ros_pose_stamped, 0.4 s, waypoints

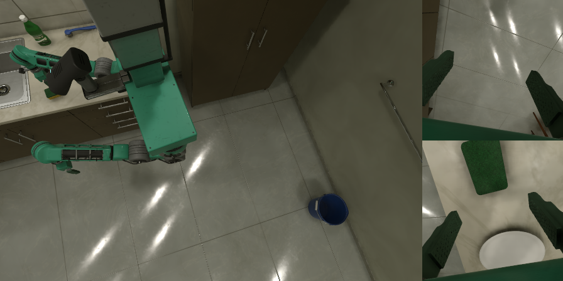R 534 -471 121, 0 0 -100, 8 -100 1, 95. L 507 79 173, 0 0 -100, 0 100 0, 104. Base. Camera 14 506 1392, -18 -22 -96, -92 38 9
right_pose: {position: {x: 0.5345, y: -0.4707, z: 0.1209}, orientation: {x: 0.999, y: 0.041, z: 0.002, w: 0.003}}
right_gripper: {position: 0.0950}
left_pose: {position: {x: 0.5073, y: 0.0788, z: 0.1733}, orientation: {x: -0.001, y: 1.000, z: -0.002, w: 0.001}}
left_gripper: {position: 0.1040}
base: {forward: 0.0000, left: 0.0000, turn_left: 0.000}

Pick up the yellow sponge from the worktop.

right_pose: {position: {x: 0.5401, y: -0.4696, z: 0.1131}, orientation: {x: 0.999, y: 0.036, z: 0.001, w: 0.000}}
right_gripper: {position: 0.0880}
left_pose: {position: {x: 0.5069, y: 0.0790, z: 0.1719}, orientation: {x: 0.000, y: 1.000, z: -0.001, w: 0.001}}
base: {forward: 0.0000, left: 0.0002, turn_left: 0.000}
